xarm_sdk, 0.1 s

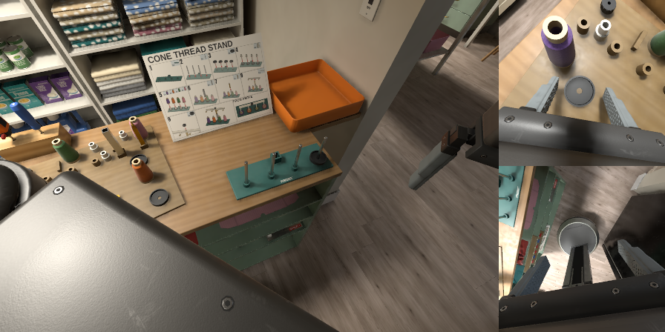R 362 -137 1269, 0 0 -100, 0 -100 0, 110. L 77 727 919, 8 49 -87, 99 -16 0, 72. Base. Head 29 54. Camera 114 36 1523, 51 29 -81, 49 -87 0
right.set_servo_cartesian([362.2, -136.6, 1269.0, -179.9, 0.0, 0.0])
right.set_gripper_position(850)
left.set_servo_cartesian([77.0, 726.5, 918.6, -180.0, -29.7, 80.6])
left.set_gripper_position(555)
base.move(0.0, 0.0, 0.0)
head.move(29.3, 54.2)

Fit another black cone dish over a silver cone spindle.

right.set_servo_cartesian([362.3, -136.3, 1269.1, -179.9, -0.1, 0.0])
left.set_servo_cartesian([77.7, 726.4, 897.5, -180.1, -29.8, 80.6])
